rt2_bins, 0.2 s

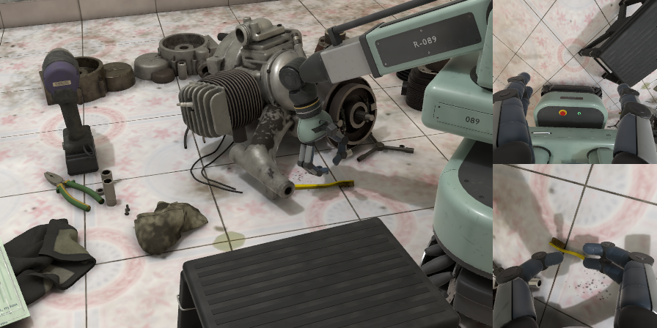R 9 -531 65, -4 36 -93, 91 -38 -18, 25, tips 0 -24 129, 12 18 130, -12 18 131. L 529 -7 525, 0 0 -100, 0 -100 0, 126, tips 0 75 145, 12 -74 147, -12 -74 147. Camera 1155 -11 895, -70 -46 -54, -53 85 -3

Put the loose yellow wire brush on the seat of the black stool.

0 126 125 124 124 120 157 216 128 130 128 128 126 128 128 127 128 128 128 128 128 128 128 0 128 128 128 128 128 128 128 128 128
